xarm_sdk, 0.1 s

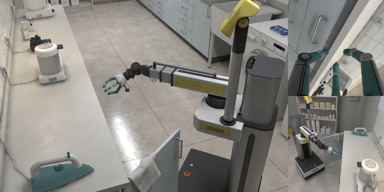R 764 155 906, 62 63 -47, 34 33 88, 45, tips 0 -30 147, 26 15 146, -27 15 146. Camera -251 1560 1963, 39 -74 -55, -90 -44 -3
arm.set_servo_cartesian([763.7, 154.6, 905.5, 118.0, -0.4, 135.1])
arm.set_gripper_position(268)
arm.move_thumb(0.0, -30.3, 146.8)
arm.move_index(26.1, 15.5, 146.2)
arm.move_middle(-26.6, 15.1, 146.2)

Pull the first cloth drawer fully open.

arm.set_servo_cartesian([763.8, 154.7, 877.0, 118.2, -0.4, 135.2])
arm.set_gripper_position(267)
arm.move_thumb(0.0, -30.5, 146.9)
arm.move_index(26.0, 15.3, 145.9)
arm.move_middle(-27.1, 15.2, 146.4)
